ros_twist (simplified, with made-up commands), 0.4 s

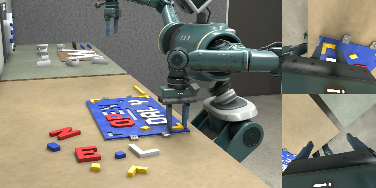R 301 -474 230, 0 0 -100, -51 -86 0, 110. L 284 411 23, 0 0 -100, 100 -1 0, 39. Base. Camera 711 1513 422, -26 -93 -25, -96 27 0

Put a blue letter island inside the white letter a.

right_twist: {linear: {x: 0.000, y: 0.000, z: 0.000}, angular: {x: 0.00, y: 0.00, z: 0.00}}
right_gripper: {position: 0.110}
left_twist: {linear: {x: -0.001, y: -0.001, z: 0.004}, angular: {x: -0.01, y: 0.00, z: 0.00}}
left_gripper: {position: 0.054}
cmd_vel: {linear: {x: 0.000, y: 0.000}, angular: {z: 0.000}}
